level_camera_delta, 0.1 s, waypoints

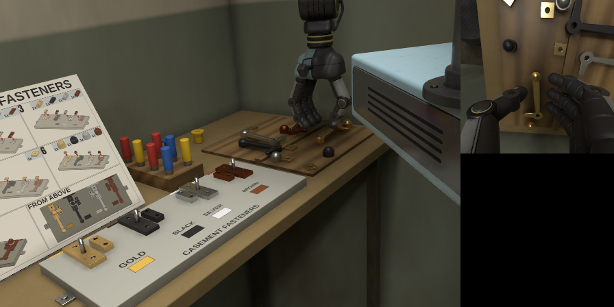R 192 334 1057, -2 100 -2, -78 0 63, 34, tips 0 -30 176, 30 28 178, 0 27 178, -30 27 178. Base. Camera 401, -4 35 93, 99 11 0

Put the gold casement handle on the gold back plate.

R501501500499492500499t500500499i500500500m500500500r500500500 B500500500
